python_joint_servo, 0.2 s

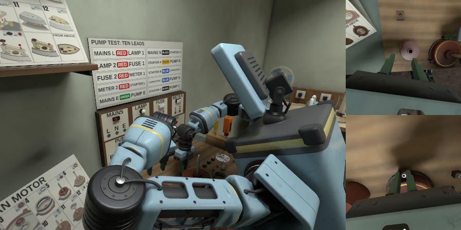R joints 129 10 -113 91 -77 66 76, 489 2 57, 0 6 -100, 0 -100 -6, 16. L joints 148 63 -102 130 -81 84 52, 422 252 219, 24 -7 -97, -26 -97 0, 45. Torso joints 398. Base. Camera -31 664 651, 63 -70 -33, -74 -67 1
right.servo_j([2.254, 0.182, -1.968, 1.595, -1.348, 1.156, 1.324])
right.gripper.move(0.016)
left.servo_j([2.582, 1.096, -1.783, 2.269, -1.417, 1.460, 0.900])
left.gripper.move(0.045)
torso.move(0.398)
base.move(0.000, 0.000, 0.000)

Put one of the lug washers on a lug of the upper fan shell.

right.servo_j([2.254, 0.182, -1.969, 1.594, -1.347, 1.156, 1.323])
right.gripper.move(0.025)
